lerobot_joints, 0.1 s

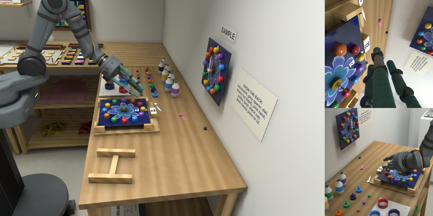R joints -43 28 20 139 72 -54 -155, 630 41 108, 74 -44 -52, 67 60 44, 33. Torso joints 644. Camera 551 -884 591, 18 83 -52, 98 -17 6
{"j1.pos": -43.3, "j2.pos": 28.5, "j3.pos": 20.2, "j4.pos": 139.5, "j5.pos": 72.3, "j6.pos": -53.9, "j7.pos": -155.3, "grip.pos": 26, "t1.pos": 643.7}

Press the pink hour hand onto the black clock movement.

{"j1.pos": -42.1, "j2.pos": 27.5, "j3.pos": 21.5, "j4.pos": 136.4, "j5.pos": 71.3, "j6.pos": -50.7, "j7.pos": -153.8, "grip.pos": 26, "t1.pos": 643.7}
